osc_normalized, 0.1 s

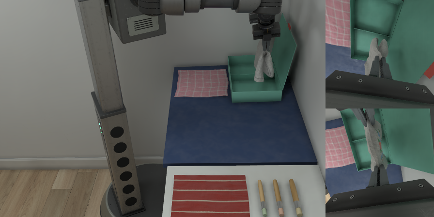R 596 -136 268, 18 20 -96, 91 -41 9, 4. L 648 -23 268, 6 -10 -99, 91 -40 9, 6. Base. Camera -287 -1500 1093, 22 79 -57, 94 -33 -9

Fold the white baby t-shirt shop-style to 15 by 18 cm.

[0.000, 0.000, 0.000, 0.000, 0.000, 0.000, 1.00, 0.000, 0.000, 0.000, 0.000, 0.000, 0.000, 0.91, 0.000, 0.000, 0.000]
